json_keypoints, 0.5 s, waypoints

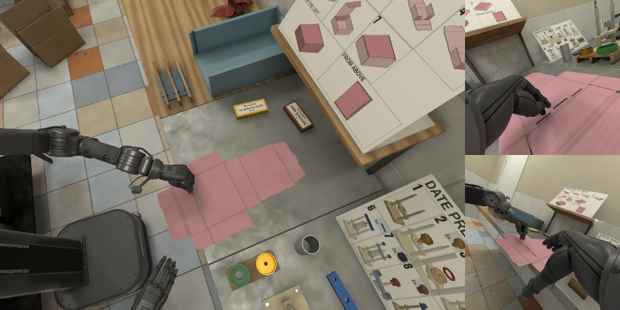R 485 -224 916, 20 55 -81, 72 48 50, 81, tips 13 -10 103, 18 89 104, 3 90 105, -11 90 102, -24 88 86. L 618 -8 855, 25 -44 -86, -93 14 -34, 0, tips 11 -46 100, 18 -40 105, 4 -33 100, -10 -42 102, -24 -44 92. Base. Camera 699 -267 1641, 11 39 -92, 95 -31 -2
{"right": {"points": [461.0, -289.1, 1013.9, 448.9, -247.8, 891.1, 521.2, -199.3, 941.5], "thumb": [12.6, -10.3, 103.3], "index": [17.7, 89.0, 104.3], "middle": [3.3, 89.5, 105.2], "ring": [-10.5, 89.9, 102.2], "little": [-23.6, 87.9, 85.7]}, "left": {"points": [587.6, 45.1, 958.3, 608.3, -6.9, 851.7, 626.9, -9.6, 858.5], "thumb": [11.2, -46.3, 100.1], "index": [18.2, -40.0, 104.8], "middle": [4.1, -33.2, 100.2], "ring": [-10.0, -41.8, 101.8], "little": [-23.6, -43.9, 92.0]}, "base": [0.0, 0.0, 0.000]}

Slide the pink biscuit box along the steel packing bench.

{"right": {"points": [464.3, -289.8, 1012.1, 451.9, -248.5, 889.3, 524.4, -200.0, 939.6], "middle": [3.3, 89.5, 105.3], "ring": [-10.6, 89.9, 102.2]}, "left": {"points": [590.4, 44.6, 956.2, 610.9, -7.4, 849.5, 629.5, -10.2, 856.3], "thumb": [14.5, -50.2, 98.6], "index": [16.7, -33.2, 101.7], "middle": [4.1, -38.1, 103.2], "ring": [-10.0, -40.8, 101.8], "little": [-23.5, -44.7, 92.0]}, "base": [73.8, -19.6, 0.002]}
